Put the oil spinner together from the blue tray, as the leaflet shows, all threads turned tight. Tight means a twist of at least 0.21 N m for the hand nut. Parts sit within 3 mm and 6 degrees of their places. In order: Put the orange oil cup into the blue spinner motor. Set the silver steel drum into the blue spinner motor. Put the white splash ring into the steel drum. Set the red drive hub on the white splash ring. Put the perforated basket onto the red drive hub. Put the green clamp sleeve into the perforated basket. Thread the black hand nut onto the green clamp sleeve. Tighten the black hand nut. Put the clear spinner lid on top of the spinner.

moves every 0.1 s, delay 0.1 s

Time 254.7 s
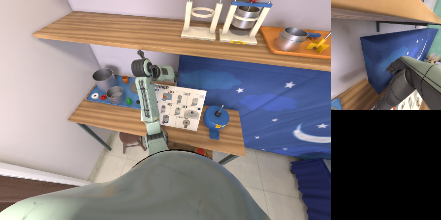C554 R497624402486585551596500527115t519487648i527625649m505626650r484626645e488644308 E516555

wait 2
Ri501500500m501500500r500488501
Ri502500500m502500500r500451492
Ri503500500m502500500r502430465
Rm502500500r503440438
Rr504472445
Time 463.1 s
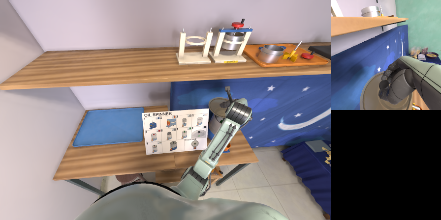C547 R589625377484570569598503520026t519532649i530577650m509578649r487552568e531651286 E470547

R520530503500506498500
R512523503500505498500
R506515502
R502506501500502499500
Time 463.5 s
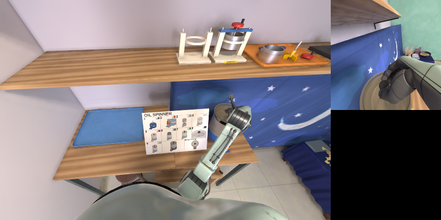C547 R600637378491571570599501511026t519532649i530577650m509578649r487552568e529653282 E470547

hold
hold
hold
hold
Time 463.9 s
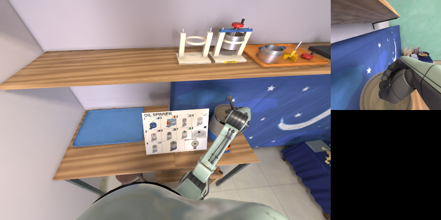C547 R600639378493571570600501509026t519532649i530577650m509578649r487552568e528653282 E470547

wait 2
R499503499501500501500
R499506498502500502500
R500507498
R500506499t503510498m499497500
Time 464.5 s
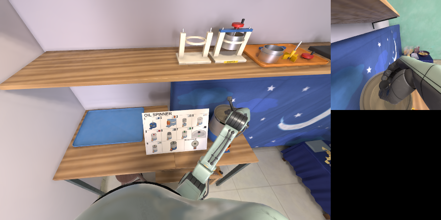C547 R600640378492570571600502509026t519532649i530577650m509578649r487552568e527654281 E470547

R500506500
R500506500
R499505499
R499504499
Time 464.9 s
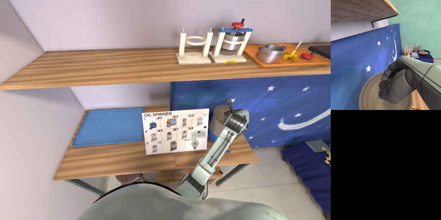C547 R600643378492570571600502509026t520532649i530577650m508578650r487552568e527655280 E470547

R500504500
hold
hold
hold
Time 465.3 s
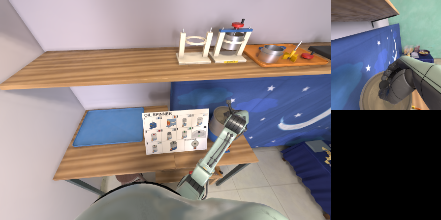C547 R600644378492570571600502509026t520532649i530577650m508578650r487552568e526655279 E470547

Rt501505499i500497499m500499499
R500501500500500501500t500499500i500499500m500499500
Ri500501500m500501500
hold
Rt500499500i500502500m500502500
Rm500503501
Rt500495500i500505500m500507501r500500501
Rt500493500i500509500m500512501r500498505
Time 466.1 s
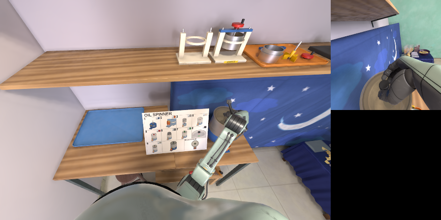C547 R600644378492570571600503509030t520530649i531579650m508579650r487552568e526655279 E470547

Rt500493500i500510500m500515500r500497508
Rt500496500m500513500r500497508
Rm500509500r500499506
Rr500500504
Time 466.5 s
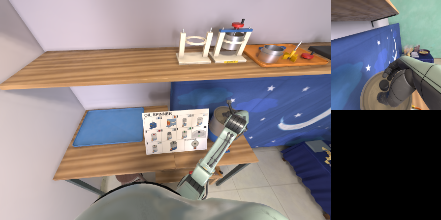C547 R600644378492570571600503509049t519523649i531590650m508593649r487548576e526655279 E470547

R500499500t500499500i500501500
R500494496t500496500i500504500m500506500
R501487491t500492500i500508500m500509500r500500501
R502478485t500490500i500509500m500505500
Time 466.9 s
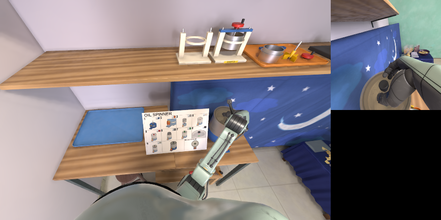C547 R600643376492570571600503509056t519520649i531592650m508599649r487549579e526655279 E470547

R501471479t500493500m500501501
R494467474500500499500
R487466470m500498500
R481467469500500499500
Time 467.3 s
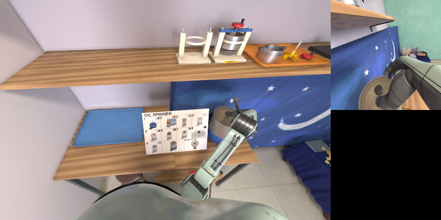C547 R599630366493570571600502508070t519512649i531600650m508602650r487549580e529654279 E470547

R478470469
R479475472
R482479477500499501500
R488486485
